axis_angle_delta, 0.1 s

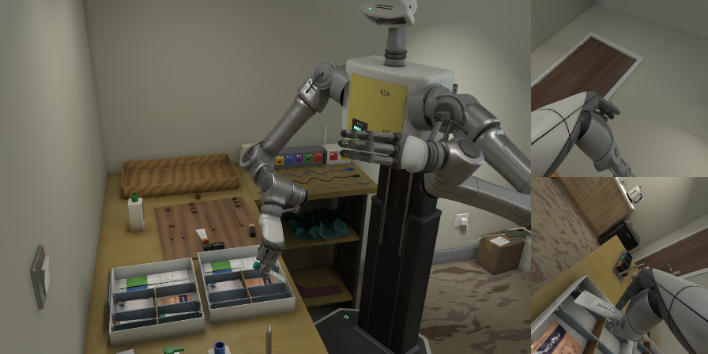R 562 15 121, 34 -13 -93, 43 90 4, 9, tips 15 32 134, 17 66 135, 7 48 70, -11 45 62. L 593 328 609, 54 -84 -2, -79 -50 -35, 104, tips 9 10 133, 25 -112 135, 7 -113 135, -11 -113 131. Base. Camera 1276 918 930, -56 -71 -41, -79 62 1

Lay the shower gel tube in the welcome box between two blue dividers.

right position: 0.1 0.4 -1.5; rotation: 0.71 -0.26 0.65 0.7; gripper: 0.0; thumb: 0.1 0.8 -0.2; index: 0.1 -0.7 -0.2; middle: 0.0 0.0 0.0; ring: 0.0 -0.1 0.0
left position: -0.1 -0.1 0.1; rotation: 0.73 -0.56 -0.39 0.1
base: 0.0 0.0 0.0
